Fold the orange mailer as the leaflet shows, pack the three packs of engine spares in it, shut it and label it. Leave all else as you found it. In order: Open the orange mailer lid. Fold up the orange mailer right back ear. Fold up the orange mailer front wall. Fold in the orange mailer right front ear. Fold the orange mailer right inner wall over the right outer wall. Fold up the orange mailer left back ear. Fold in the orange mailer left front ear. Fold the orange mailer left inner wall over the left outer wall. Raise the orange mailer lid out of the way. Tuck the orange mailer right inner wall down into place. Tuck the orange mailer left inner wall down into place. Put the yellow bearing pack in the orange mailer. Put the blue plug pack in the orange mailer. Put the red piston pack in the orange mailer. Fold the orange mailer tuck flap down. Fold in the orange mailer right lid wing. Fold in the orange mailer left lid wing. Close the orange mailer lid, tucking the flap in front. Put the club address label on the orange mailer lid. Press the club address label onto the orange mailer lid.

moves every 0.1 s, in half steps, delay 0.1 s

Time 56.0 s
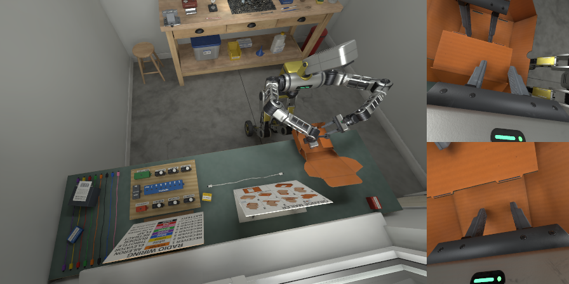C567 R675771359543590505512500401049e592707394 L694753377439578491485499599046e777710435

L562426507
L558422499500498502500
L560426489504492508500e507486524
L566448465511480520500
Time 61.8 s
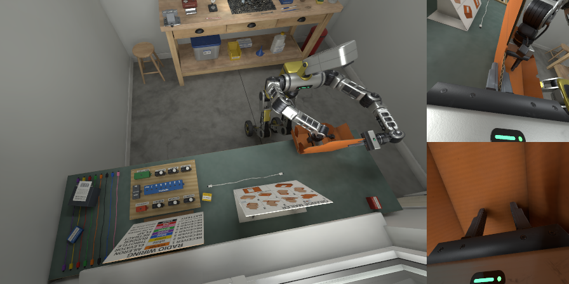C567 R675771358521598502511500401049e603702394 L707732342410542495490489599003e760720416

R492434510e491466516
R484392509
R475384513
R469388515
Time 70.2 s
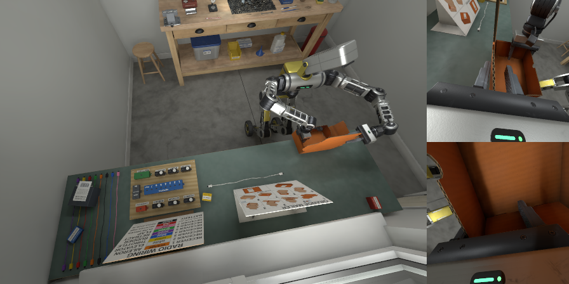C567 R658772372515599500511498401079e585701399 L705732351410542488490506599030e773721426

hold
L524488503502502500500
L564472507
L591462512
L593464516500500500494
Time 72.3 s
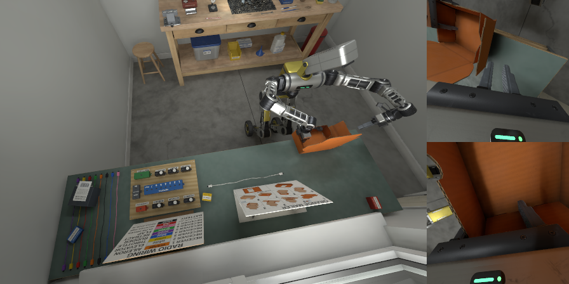C567 R658772372515599500511498401079e585701399 L739738373449586492584552515020e783717442

L466574504500502498500
L450548496502500496528
L442516491501500486500e481482469
L441494489505500470524
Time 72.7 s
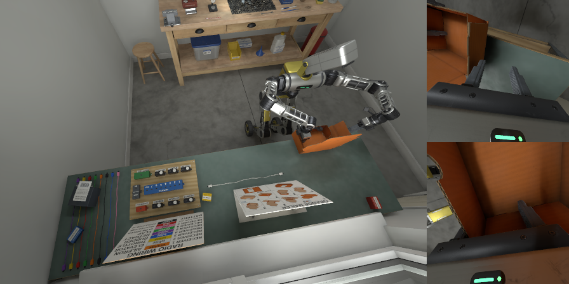C567 R658772372515599500511498401079e585701399 L731751374452588493587548512052e785722443

L441484489506500464500
L439486489506500466500
L449492490505500474500
L460498492501500482500
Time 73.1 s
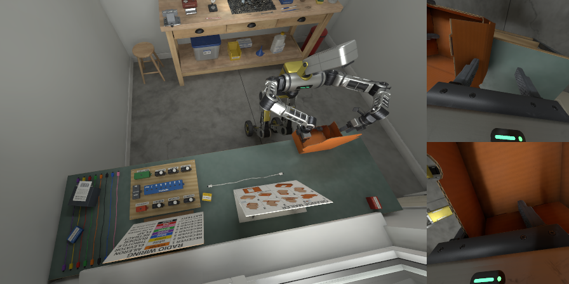C567 R658772372515599500511498401079e585701399 L718748372475597496596525514075e775713431

L468504493502500492500
L470512493
L470518493500500500500
L470522493
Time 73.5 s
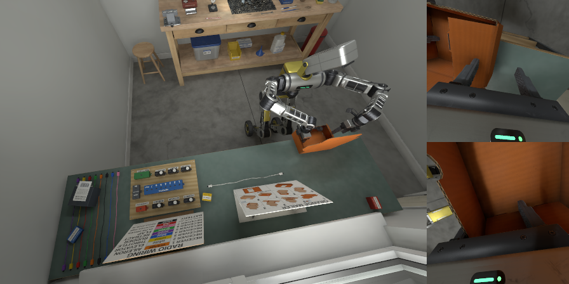C567 R658772372515599500511498401079e585701399 L712749371482598497597519514075e769711426

L472526495500500498500
L476530495502500492495e481496485
L484528497501500488500
L492526498503500488494
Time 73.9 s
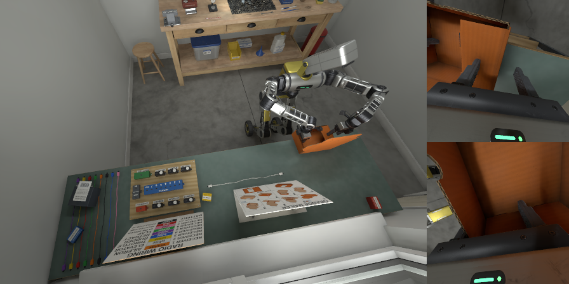C567 R658772372515599500511498401079e585701399 L706755370486599497598515514070e766711422

L496526498503500488500
L500526498503500486494
L500524498501500486500
L500524498501500488494
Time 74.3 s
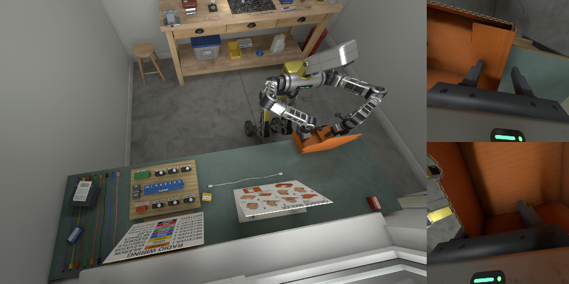C567 R658772372515599500511498401079e585701399 L705759370495600499599505515058e762710419

L500528498502502490500
L502530500502500494494
L504528500502500498500
R494516502506502502494 L506524500502500500494
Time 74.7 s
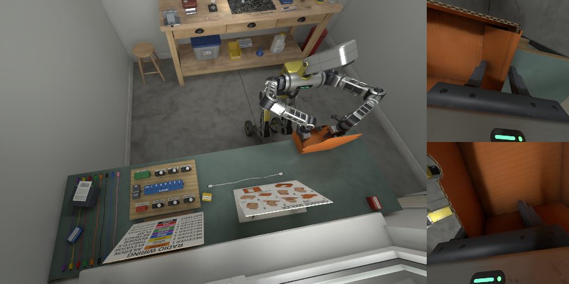C567 R658772372516599500511498401079e585701399 L705764370501600499599499515046e759711418

R490508500505498514500 L508524498502500496500
R484496503502494534494 L510524498502500492494
R478484501500496536500 L514514499
R472478495501500524500 L526506501
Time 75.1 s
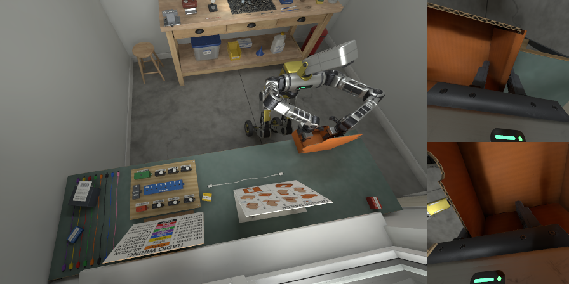C567 R657771373502600499515499401070e589699398 L705768370503600500599497514036e759713417

R466482494503502514500 L532502503502498494500
R464488496 L534498502
R466490496 L532496505
R468490493 L532496505
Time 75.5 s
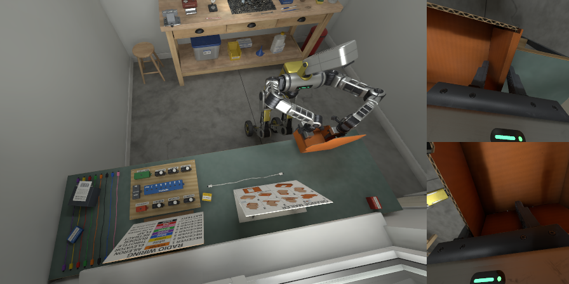C567 R653767372495600500517501401069e591696399 L709767370502600500599498514038e761713418

R472492493 L530498503500500494506
hold
R480504495 L524512501
R480514495 L524522501
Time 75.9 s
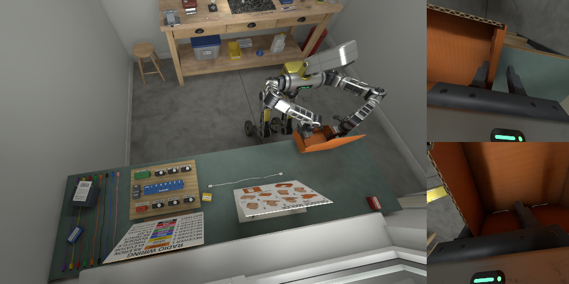C567 R651766372495600500518501402069e589696400 L710766371501600499599499514038e763712420

R480520495 L524528503
R482522495 L524530503
R482518495 L526530503504498490500
L526528503
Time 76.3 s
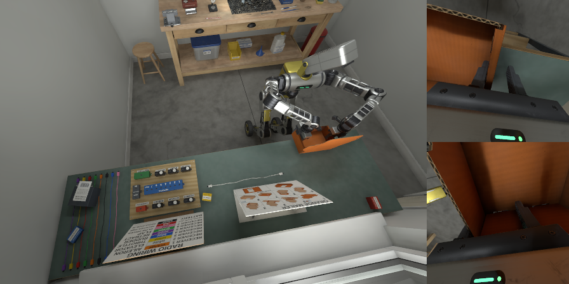C567 R651770372496600500518501402069e589697399 L709768370500600498599500513038e764714419

hold
hold
R486504497 L524520503
R500500498 L508518500e488494493
R514494499 L494512498
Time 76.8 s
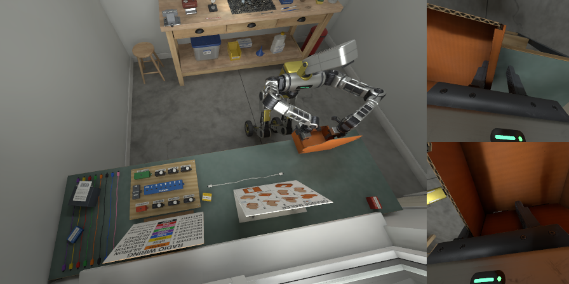C567 R651771372496600500518501402069e589698399 L709769370501600499599500514037e763714419

R512484499 L494496498
R500476502 L500478500
R488480501 L512478501
R482490497500500500500e486490511 L518488501
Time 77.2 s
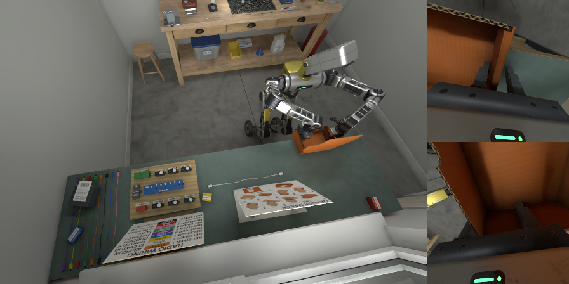C567 R653768372494600500515501401069e591697399 L709768370505600500599495514034e761712418

R478494497 L520494503
R474496495 L526494505
R474500495 L526496503
L526502501
